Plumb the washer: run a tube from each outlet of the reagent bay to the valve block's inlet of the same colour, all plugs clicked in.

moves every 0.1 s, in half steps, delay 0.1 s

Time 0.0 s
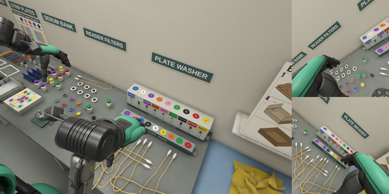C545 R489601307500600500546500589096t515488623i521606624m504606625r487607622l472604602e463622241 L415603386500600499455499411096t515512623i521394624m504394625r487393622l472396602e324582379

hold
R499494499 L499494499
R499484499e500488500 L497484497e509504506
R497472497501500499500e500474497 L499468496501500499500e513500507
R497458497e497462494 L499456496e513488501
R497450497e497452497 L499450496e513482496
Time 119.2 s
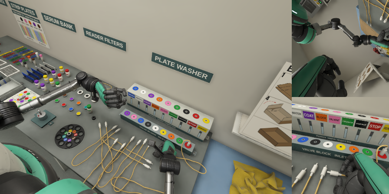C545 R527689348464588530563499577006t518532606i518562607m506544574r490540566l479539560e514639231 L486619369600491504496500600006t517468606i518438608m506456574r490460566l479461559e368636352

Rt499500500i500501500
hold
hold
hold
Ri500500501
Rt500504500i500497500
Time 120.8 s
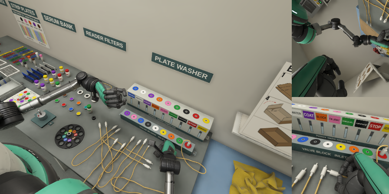C545 R528689348464588530563500577000t518537606i519553607m506544573r490540564l479539558e514639231 L487619369600491504496500600006t517468606i518438608m506456574r490460566l479461559e368636352

Rt500504499i501497499m500500497r500500497
R499498501t500507497i501494497m500500497r500500497l500501498
R499490501497500497500t501512493i502489493m500500497r500500497l500500498
R504474501493498493500t502515491i503486491m500500497l500500498
R511456503489494486500t501511494i502489494m500500497r500501497l500501498
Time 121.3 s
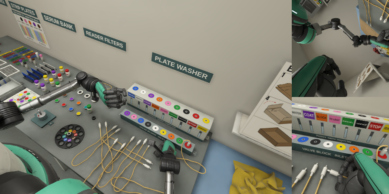C545 R527688348465589529563500578000t518538606i519553607m506544568r490540560l479540554e514639231 L487619369600491504496500600006t517468606i518438608m506456574r490460566l479461559e368636352

R525442506483486475500t501510495i502491495m500500497l500501498
R547434510474476460500i502490494m500500497
R568428514470466448500t501512494i502489493m500501498r499501499l500501499
R578426518469458438500t502514492i503487491l500501499
R578426521470454431500t501510495i502490494m500501499r499501499
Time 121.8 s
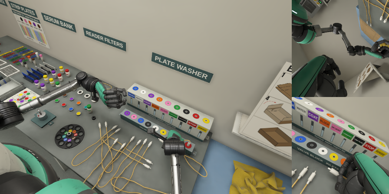C545 R538674349488599508549499587000t518538606i519553608m507544563r490541557l478541552e524632239 L487619369600491504496500600006t517468606i518438608m506456574r490460566l479461559e368636352

R568424528476454425500r500501499
R558422535483454424500t501512493i502488492
R550422544490452422500t502514492i503486491
R547430552497448421500t502516490i503485489r500501500 L504498496
R547444561505444424500t502518488i503483487 L517498489
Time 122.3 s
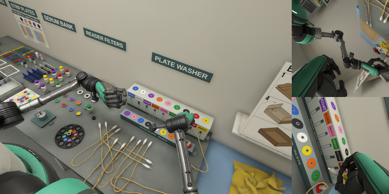C545 R558653357553585497508499600000t518538607i520553608m507545562r490542556l478542551e534622251 L487619369600491504496500600006t517468606i518438608m506456574r490460566l479461559e368636352

R553460566512444428500t503520487i504482486 L537498477
R558476569518446436500 L561500462
R555492566517454449500 L578498450
R548506556515468465500 L586498447e562500500
R538512544510482479500 L575498453
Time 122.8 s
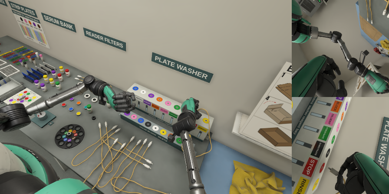C545 R573641375585539535461500592000t518538607i519553609m507545562r490543556l478542551e536618253 L498619362600491504496500600006t517468606i518438608m506456574r490460566l479461559e377637352

R524512527507492490500 L551500466
R511508514504498496500t502518488i504483487 L528500480
R501506504t502517489i504484488r500500499 L511498491
Rt502512493i503488492m500500499l500500499
Rt501510495i502490494
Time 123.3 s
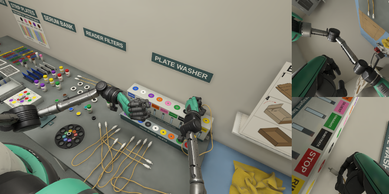C545 R579643383585528544454501589000t518538607i519553609m507545562r490543556l478542551e534620258 L511619355599491504496500600006t517468606i518438608m506456574r490460566l479461559e386637351

hold
R497502497501500496500m500500501
R489506489506500486500
R484510485508500480500
R489510486507500482500t501511494i502489493l500500501
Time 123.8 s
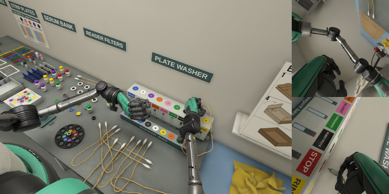C545 R578644382586523545454501589000t518538607i520553609m507545562r490543555l478542550e532623257 L511619354599491504496500600006t517468606i518438608m506456574r490460566l479461559e386637351

R496508493503502489500
R500510497t501510494i502490493 L500500500
R501514499500500497500l501500500
R500512500
R500508500
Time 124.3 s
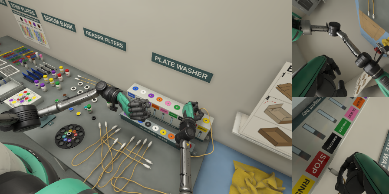C545 R577647380588514545454503589000t517538607i519553609m507545563r490543555l478542551e526630255 L511619354599491504496500600006t517468606i518438608m506456574r490460566l479461559e386637351

R499506499
R499510499
R497512497t502512493i503488492
R496514496t502514492i503487491
R496516496t503516490i504485489
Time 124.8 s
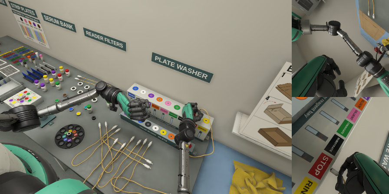C545 R577648379588513545454503589000t517538607i519553609m507545563r490543555l478542551e525632255 L511619354599491504496500600006t517468606i518438608m506456574r490460566l479461559e386637351

R499516496t503518489i504483488
Rt504519487i504482486
Rt505520486i505481485
hold
hold
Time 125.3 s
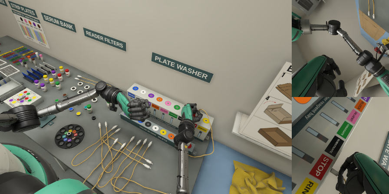C545 R576648379588513545454503589000t516539607i519553609m507545563r490543555l478542551e525632255 L510619354599491504496500600006t517468606i518438608m506456574r490460566l479461559e386637351

R503520497
R503524497
R503528497
R504530496
R504534496
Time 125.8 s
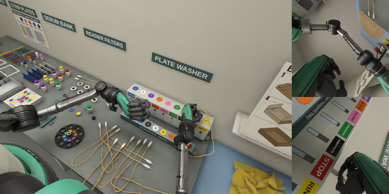C545 R576649379588513546454502589000t516539607i519553609m507545563r490543555l478542551e524633255 L510619354599491504496500600006t517468606i518438608m506456574r490460566l479461559e386637351

R504538496
hold
hold
hold
hold
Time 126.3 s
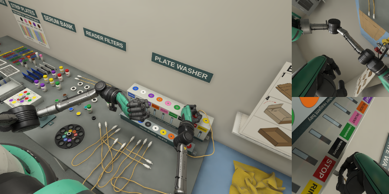C545 R576650379588513546454502589000t515539607i519553609m507545563r490543555l478542551e523634255 L510619354599491504496500600006t517468606i518438608m506456574r490460566l479461559e386637351

R503518500
R501508504
R500502506
R501498504
R501498504
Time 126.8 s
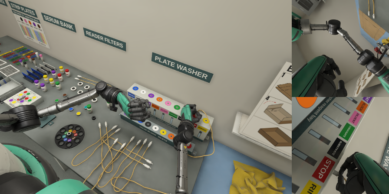C545 R576650379588514545454503589000t516539607i519553609m507545563r490543555l478542551e524633255 L511619354599491504496500600006t517468606i518438608m506456574r490460566l479461559e386637351

hold
R500498503
hold
Rt505520487 L499500501
Rt503514491i503487490m500500502r500499502l500499501 L490500507
R497498503t502502497i501499495m500498507r500499504l501498505 L477500514
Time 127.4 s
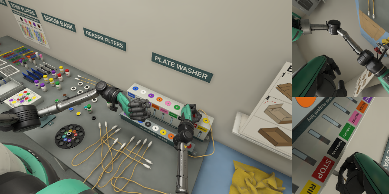C545 R576650380588514545454503589000t516539607i519553609m507545563r490543555l478542551e525632255 L511619354599491504496500600006t517468606i518438608m506456574r490460566l479461559e386637351

R496498501t502494501i499508498m500499510r500498508l500499506 L458500528
Rt502492501i499509499r500499505l501498507 L437500541e449496509
R494500500t501492501i499509501m500500505 L415502551e434492510
R494498497t500497500i499503501r500500502 L401500560
R487498493503500503500l500500501 L397500564
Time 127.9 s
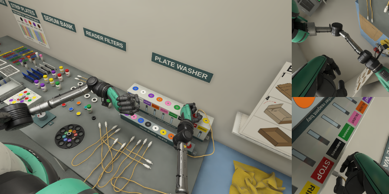C545 R575650380588514545454503589006t518532607i518562607m507544573r490541562l479539558e524632255 L498619362600491504496500600006t517468606i518438608m506456574r490460566l479461559e375637352

R482498487504500504500r500500502 L397500564e442500490
R466496475503500506500r500500502 L396500565e455504483
R453492456499502507500 L397500564e465506482
R443486432494502514500r500499501 L408500555e473502487
R437486413489502523500e535452411 L424500546e486506489
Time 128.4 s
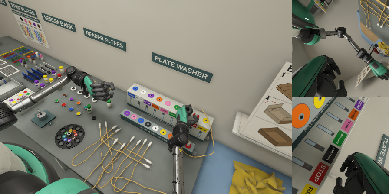C545 R568649374588517545454500589006t518531607i518562608m507543574r490541565l479539559e523634248 L470619379600491504496500600006t517468606i518438608m506456574r490460566l479461559e361636350

R433488403485504530500e536440412 L448500533e493504493
R432494407482512535500e524450431 L469500520e496500499
R430502434483532540500e496498482 L486500511e497498500
R431510462486554542500e468550535
R431516485490568547500
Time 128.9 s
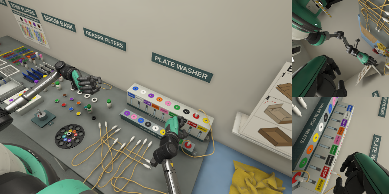C545 R551648352583545532464499593006t518531607i518562608m507543574r490540566l479539559e529625231 L457618386600491504496500600006t517468606i518438608m506456574r490460566l479461559e358637348

R429518495493576550500
R429518497502580549500
R428520499507582549500
R428522496513580547500
R428520496520580542500
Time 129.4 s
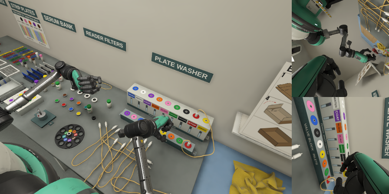C545 R531654348560578482530498595006t518531607i518562608m507543574r490540566l479539559e510644254 L457619387600491504496500600006t517468606i518438608m506456574r490460566l479461559e358637348

R428520496527580538500
R426522495531582537500
R426522495537580531500e412518520
R426522495541578524500e414514505
R429530495544574518500e424512486
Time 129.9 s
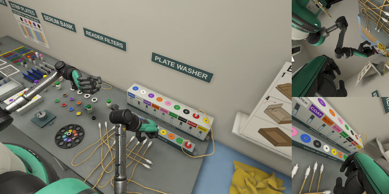C545 R510661346513597480586499551006t518531607i518562608m507543574r490540566l479539559e486651266 L457619387600491504496500600006t517468606i518438608m506456574r490460566l479461559e358637348

R431538493545570514500e445510471
R434550493548562508500e470510456
R438560495548554503500e469508446
R439564496548550497500e459504448
R441560497547546496500e472502461
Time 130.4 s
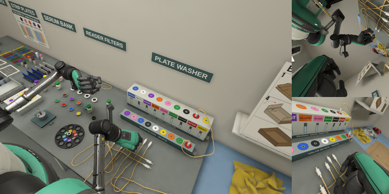C545 R492673346503598520600499493006t518531607i518562608m507543574r490540566l479539559e472654257 L457619387600491504496500600006t517468606i518438608m506456574r490460566l479461559e358637348

R453548496535536496500e489502477
R472532497523524497500e500500492
R487514501513512499500e503500500
hold
hold
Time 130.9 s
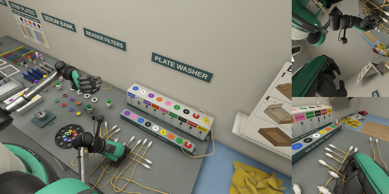C545 R482683346516588544594500466006t518531607i518562608m507543574r490540566l479539559e468654251 L457618387600491504496500600006t517468606i518438608m506456574r490460566l479461559e358637348

hold
R500500500500498500500
R500504500500492500500
R501510499500488500500
R501512499499490499500
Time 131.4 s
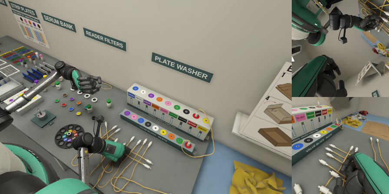C545 R482684346514588545595500469006t518531607i518562608m507543574r490540566l479539559e470654250 L457619387600491504496500600006t517468606i518438608m506456574r490460566l479461559e358637348

R500510500500494500500
R500510500500496500500
R500512500
R500512500
hold
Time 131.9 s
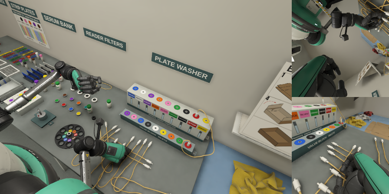C545 R482687346512588545597500474006t518531607i518562608m507543574r490540566l479539559e471654249 L457619387600491504496500600006t517468606i518438608m506456574r490460566l479461559e358637348

hold
hold
hold
Rt500502500i500498500
R500500497t500505500i501495500
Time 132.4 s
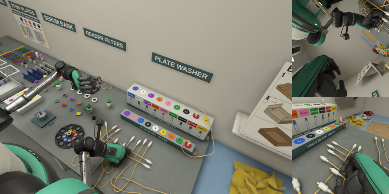C545 R482688346512588545596500474006t518531607i518562608m507543574r490540566l479539559e471654249 L457619387600491504496500600006t517468606i518438608m506456574r490460566l479461559e358637348

Ri501495500
Ri501495500
Ri501495500
Rt500501500i500495500
Rt500502499i500495499
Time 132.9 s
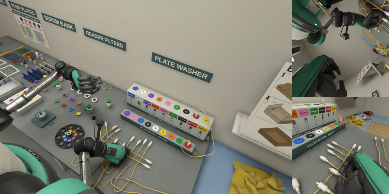C545 R482688346512588545597500474000t518536607i519556608m507543574r490540566l479539559e471654248 L457619387600491504496500600006t517468606i518438608m506456574r490460566l479461559e358637348

Rt500499499i500499499
Rt500502498i501496498
Rt500504497i501495497m500500497r500501498l500501498
Rr500500497l501500497
Rt501505498m500500497r500500497l501500497
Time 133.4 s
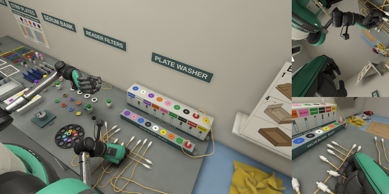C545 R482688346512588545596500474000t517536606i519552608m507543573r490540565l478539559e471654248 L457619387600491504496500600006t517468606i518438608m506456574r490460566l479461559e358637348

Ri501495498m500500497r500500497l501501498
Rt501506497i501495497m500500497r500500497l500500498
Rt501507497i501494497m500500497r500500497l500500498
Rm500500497r500500497l500500498
Rm500500497l500501498
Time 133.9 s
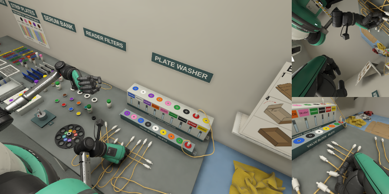C545 R482688346512588545596500474000t517536606i519552608m507544568r490540560l479539555e471654248 L457619387600491504496500600006t517468606i518438608m506456574r490460566l479461559e358637348

R500498500t501509496i502492495m500500497r500501498l500501498
R500490500499500501500t501510495i502491494m500501498l500501499
R500482500494498503500i502490494m500501500r499502500
R504468499489490503500t501511494m500500501l500500501
R514458497483480503500i502489493
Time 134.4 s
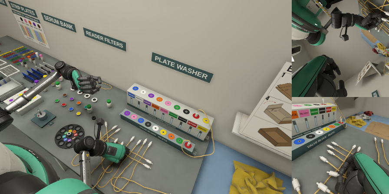C545 R482686346511589544597500474000t517537606i519552608m507544565r490541558l478541553e470654249 L457619387600491504496500600006t517468606i518438608m506456574r490460566l479461559e358637348

R527460493473460502500t501513493i502488492
R538466490466440500500e571496494
R547472487462426496500t502514492i502487491e592490490
R552476487462418490500
R558482490460416483500t502515491i503486490l501500499
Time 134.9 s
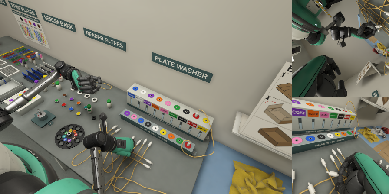C545 R489677343498598521599499515000t517537607i520552608m507544566r490542559l478541553e484653249 L457619387600491504496500600006t517468606i518438608m506456574r490460566l479461559e358637348

R562486494457420478500
R575494504456428468500t502516490i503485489m500501499r500500499
R592502512455436458500 L501500499
R602508519457442449500t503517489i504484488l500501499 L511500491
R608512522462446445500 L527500484
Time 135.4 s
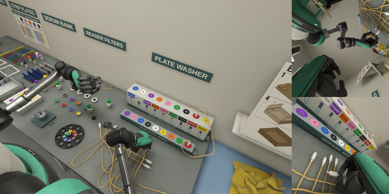C545 R509674342519597484567499574000t517537606i519552608m507545565r490542558l479541553e507646251 L457619386600491504496500600006t517468606i518438608m506456574r490460566l479461559e358637348

R608510522469446441500t503518488i504483487m500500499r500501499 L551498469
R606504521476442439500e564450487 L575498453
R595486518486434441500t503520487i504482486r500501499 L596498437
R586468515493428448500 L609498430e557512497
R574454514500426458500 L616498426e564510498
